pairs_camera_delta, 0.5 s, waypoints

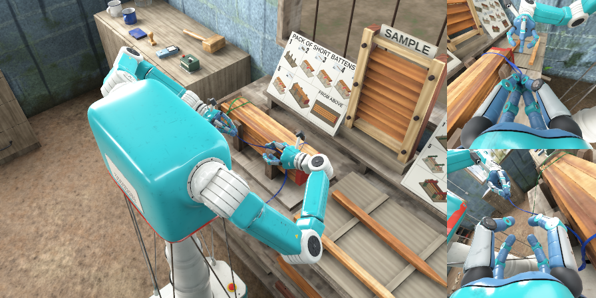R 168 7 1453, -69 -25 68, 32 74 60, 34, tips 0 -24 123, 23 0 123, 0 24 123, -24 0 123. L 34 -65 1518, 80 56 -24, -30 3 -95, 0, tips 0 4 125, 7 0 127, 0 -5 127, -6 0 128. Base. Camera 2093, -6 -70 -71

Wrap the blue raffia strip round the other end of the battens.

R: position x=+0 y=-3 z=+7 rotation rx=-0.3 ry=-2.4 rz=+2.6 index index_x=+0 index_y=+0 index_z=+0 middle middle_x=+0 middle_y=+0 middle_z=+0 ring ring_x=+0 ring_y=+0 ring_z=+0 | L: position x=+0 y=+0 z=+0 thumb thumb_x=+0 thumb_y=-19 thumb_z=-12 index index_x=-28 index_y=+0 index_z=-18 middle middle_x=+0 middle_y=+29 middle_z=-17 ring ring_x=+31 ring_y=+0 ring_z=-18
